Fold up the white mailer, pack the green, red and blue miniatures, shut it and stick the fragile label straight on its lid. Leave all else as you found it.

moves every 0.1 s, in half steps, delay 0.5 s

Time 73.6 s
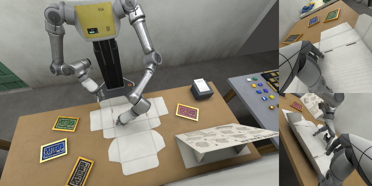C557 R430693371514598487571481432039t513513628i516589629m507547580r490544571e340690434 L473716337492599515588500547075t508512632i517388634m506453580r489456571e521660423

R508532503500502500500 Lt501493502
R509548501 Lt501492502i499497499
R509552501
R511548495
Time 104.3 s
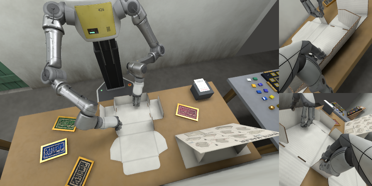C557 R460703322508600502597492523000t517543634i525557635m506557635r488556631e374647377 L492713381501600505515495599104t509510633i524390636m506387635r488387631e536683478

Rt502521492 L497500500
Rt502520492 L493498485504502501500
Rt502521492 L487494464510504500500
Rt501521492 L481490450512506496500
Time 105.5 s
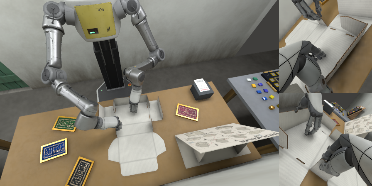C557 R460703322508600502597492523000t517543634i524557635m507556635r488555631e374647377 L487711367504598519520481596104t509512633i524390636m506387635r488387631e533679459

R495500548464508492500t501521492e427544534 L499518504t501496501m500493501
R494504550464504492500t501521492r500498499 L501516506506500499500m500491500
R496510551466500493500t501521492 Lm499489500
R498518548466498493500t501521492 Lt500497501m499487500
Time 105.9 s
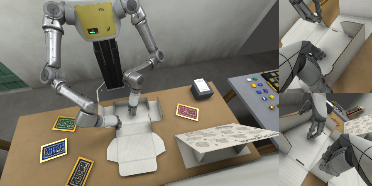C557 R460702324509600496597492521000t517542634i524557635m507556635r488556631e372648378 L486712363504598519521481596104t508512632i524390636m506392635r488387631e530678453

R498526548464498492500t501520492 Lm499487500
R498536545464500492500t501520492 Lm499485500
R497544539466500493500t502521492 Lm499485500
R497552532466500496500t502521492 Lt500499500m499484499
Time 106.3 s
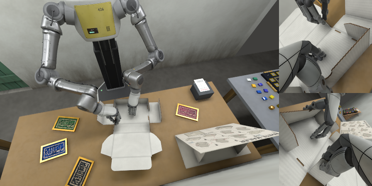C557 R458702332513594469598493518000t517542634i524557636m507556635r488555631e355658385 L486712363505598517521482596102t509510633i524390636m507394635r488387631e531678454

R497558525466500496500t502520492
R497546515476498495500t502520492 Lm499485499
R500524507t502520492
Rt502520492 Lt500501499
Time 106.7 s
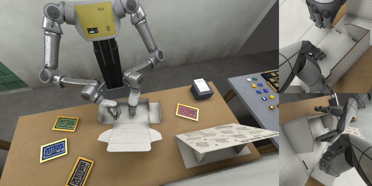C557 R458705340518581444598493521000t517543634i524558636m507556635r488555631e349670397 L486712364505598517521482596102t509509633i524390636m507391635r488387631e531678454

Rt502520492 Lm500489499
Rt502520492
R502510501t502518493i498486495 Lt500499500m501489499
R502516501500500500500t501516494i498487495m499496498 Lt500498501
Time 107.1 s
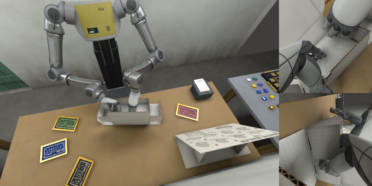C557 R457712343520567428597494522000t517544634i524559636m507556635r488554631e348682413 L486712363505598517521483596104t509509633i524390636m506386635r488387631e530678454

R499522502497500500500t501515495i499488495 Lt501496501m501490498
R500526500496498499500t501514495m500497498 Lm501490499
R500532500496498499500t501513496i498489496 Lt500498500m501491499
Rt501513496m500497499 Lt500502500
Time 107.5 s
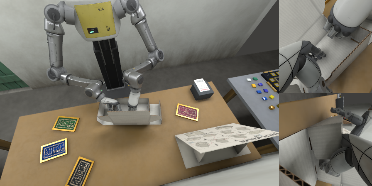C557 R458712343520567428597494522000t517544634i524559636m507556635r488554631e348683414 L486712363505599516521483596104t509509632i524390636m505386636r488387631e530678454

Rt501512496i498489496 Lt499504500m502492499
Rt501512496
Rt501512496 Lt500502500m502493500
Rt501512496
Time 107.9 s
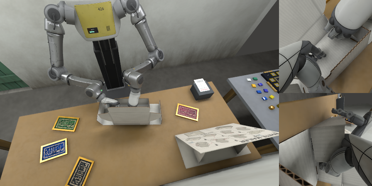C557 R458713344521565427597494523000t517544634i526560636m506556635r488554630e348684415 L486712363505598517521483596102t509506633i524390636m506385635r488387631e530678454

Rt501512496 Lm502494500e510490490
Rt501512496 L499518502e541462480
Rt501512496 Lm502494500e565434470
Rt501512496 Lm502494500e568420463
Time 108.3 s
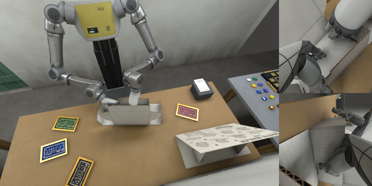C557 R458713344521566428597494523000t517544634i525560636m506556635r488554630e348683414 L486712363505598517521483596104t509510633i524390636m506385635r488387631e530678454

Rt501512496 Lm502494500e561416460
Rt501512496 Lt500498501e553412457
Rt501512496 Lm503495501e541412456
Rt501512496 Lt500497501e532410454
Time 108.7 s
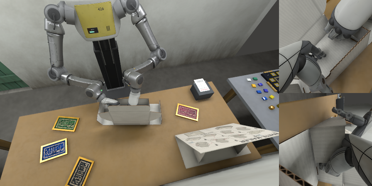C557 R458713344521566428597494522000t517544634i525560636m506556635r488554630e348683414 L486712363505598517521483596104t509511633i524390636m506386635r488387631e535675452

Rt501512496 Le524408453
Rt501512496 Lt500497501e514414453
Rt501512496 Le505438465
Rt501512496 Lt500496501m502495500
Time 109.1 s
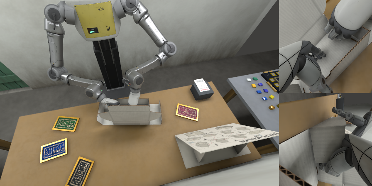C557 R458713344521566428597494522000t517543634i525560636m506556635r488554630e348683414 L486712363505598516521483596104t508512632i524390636m506386635r488387631e548657444

Rt501512496
Rt501512496
Rt501512496
Rt501512496 L499516504509504501500
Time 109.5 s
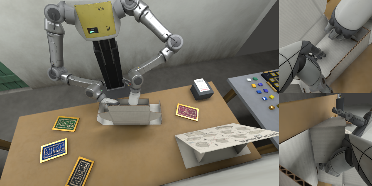C557 R458713344521566428597494522000t517543634i525560636m506556635r488554630e348683414 L486712363505599516520483596104t509511633i524390636m507387635r488387631e554638436

Rt501512496 L498506503509512501500
Rt501512496 L497496500510518500500t500499500m502496500
Rt501512496m500498499 L497488498507522500500m502497500
Rt501512496 L497474498504520501500t500498501i501500500m500503500r500502500
Rt501512496 L498450499504512501500t500498501i500503500m498509500r500506500
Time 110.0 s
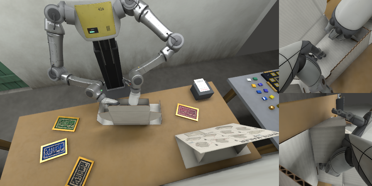C557 R458713344521566428597494522000t517543634i525560636m506556635r488554630e348683414 L486712363505599516521483596104t509509633i524390636m507387635r488387631e555635434

Rt501512496 L500428500i500507500m498513500r500509500
Rt501512496 L507414500502502501500t500500499i500508499m499513500r500510500
Rt501512496 L515414496498506503500t500501500m500511500r500511500e523438509
Rt501512496 L531438490490516507500i500505499m500510500r500511500e530452526
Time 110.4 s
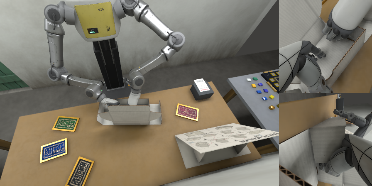C557 R458713344521566428597493523000t517543634i525560636m506556635r488554630e348684415 L486710363507598518532480593104t509509633i524390636m508383635r488387631e555631433

Rt501512496 L544468487484526513500i500507500m500510500r500511500e534472542
Rt501512496 L551490487480528515500i500510500m500511500r500505500e534484549
Rt501512496 L555500485480528515500i500510500m500505500r500505500e527486541
Rt501512496 L553504484482530514500i500505500m500505500r500504500e521480532
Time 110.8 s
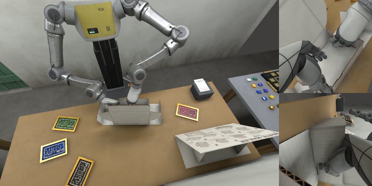C557 R458713344521566428597494522000t517543634i525560636m506556635r488554630e348684415 L487694362507598518537480591092t509507634i525399636m506397635r488397631e558621432

Rt501512496 L553504484482530514500t500498500i500501500m500501500
Rt501512496 L553504484480528515500t500484502i500506499m500505499
Rt501512496 L556504483480528515500t500499500i500502500m500501500e508496516
Rt501512496 L556502481481528513500t500499499e507536522
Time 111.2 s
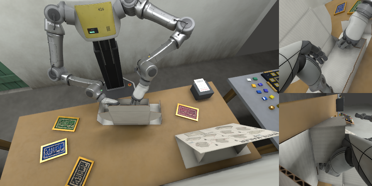C557 R458713344521566428597494522000t517543634i525560636m506556635r488554630e348684415 L496687359501600505554496584083t509508634i525408635m506410635r488408631e565613440

Rt501512496 L552504483481528513500t500501499e501570520
Rt501512496 L550504484481530513500t501494499i500499500e494578515
Rt501512496 L550504484480530515500t502490500e486574502
Rt501512496 L552504483480530515500t502489500
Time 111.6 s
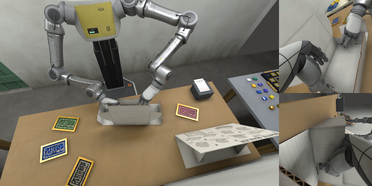C557 R458713344521566428597494522000t517543634i525560636m506556635r488554630e348684415 L508688355489599491571514569070t510500635i525414635m506414635r488412631e569608446

Rt501512496 L552506483481530513500t502489500
Rt501512496 L552508483481530513500t500491500i500505500m500502500
Rt501512496 L550510481481528513500t501480498i499512499m500506499
Rt501512496 L539518483483526510500t500499500i500499500m500499500
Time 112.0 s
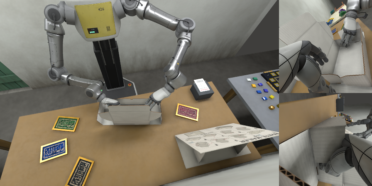C557 R458713344521566428597494522000t517543634i525560636m506556635r488554630e348684415 L519688350475595480581531549069t511498634i525413635m506413635r488412631e570619451

Rt501512496 L530526485485522507500t500502500
Rt501512496 L520526489490518507500
Rt501512496 L505522496496510502500
Rt501512496 L496518499501504498500e458498458
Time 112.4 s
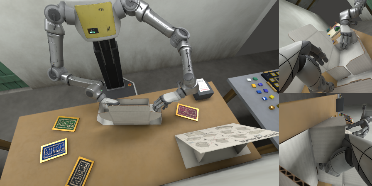C557 R458713344521566428597494523000t517543634i525560636m506556635r488554630e348684415 L531689346459587473585547524055t513486634i525415635m506414635r488412631e564632446

Rt501512496 L501508496498502496500e461500462
Rt501512496 L501506491496502495500e455502463
Rt501512496 L494516501501502498500e458506470
Rt501512496 L489518509e473506479
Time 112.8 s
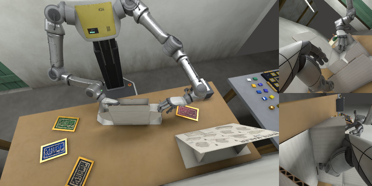C557 R458713344521566428597494523000t517543634i525560636m506556635r488554630e348684415 L536694344448580470582556506055t513485634i525413635m506413635r488412631e550635429

Rt501512496 L494508505504500498500
Rt501512496
Rt501512496
Rt501512496
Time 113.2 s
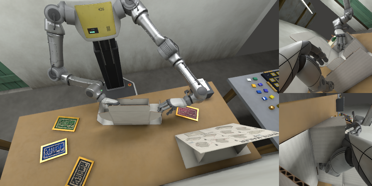C557 R458713344521566428597494523000t517543634i525560636m506556635r488554630e348684415 L537696343448580469583555504056t513485634i525413635m506413635r488412631e541636421

Rt501512496
Rt501512496
Rt501512496 L498498503e499494494
R496526502t501512496 L498498506e494474484 B501501499
